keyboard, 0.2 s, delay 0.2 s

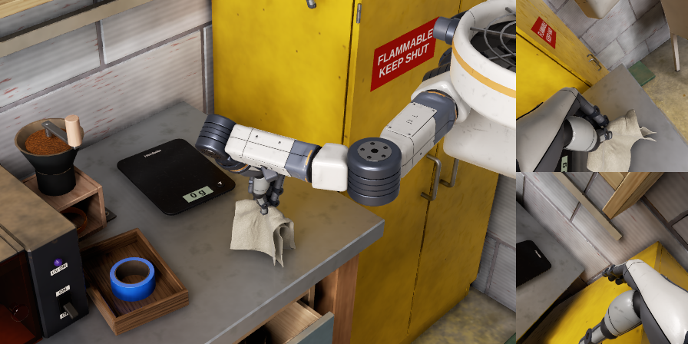R 61 724 1568, 0 100 0, -83 0 56, 96, tips 15 -12 123, 21 106 124, 4 106 125, -13 107 122, -28 104 102. L 25 968 1210, 0 100 2, -70 1 -71, 0, tips 16 -40 125, 22 -52 126, 4 -48 126, -13 -47 122, -28 -49 109. Camera 1081, 0 59 80, 100 -1 0

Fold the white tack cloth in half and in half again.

L> a1
